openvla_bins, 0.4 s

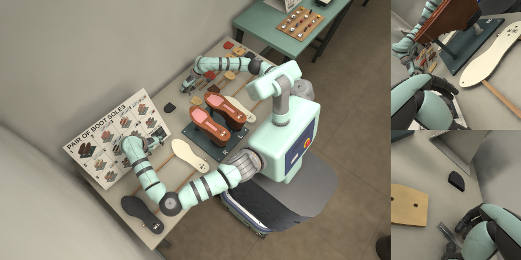R -41 -226 1438, 1 47 88, -92 36 -19, 11, tips 14 23 90, 15 56 92, 5 37 62. L -189 90 1181, 0 48 88, -68 65 -35, 63, tips 13 -1 105, 18 -77 105, 3 -77 105. Base. Camera 1158, -1 -47 -88

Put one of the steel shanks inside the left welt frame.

128 129 128 128 128 128 11 128 133 128 129 124 128 128 128 128 128 128 128 128 128 128 201 128 128 128 128 128 128 128 128 128 128 128 128
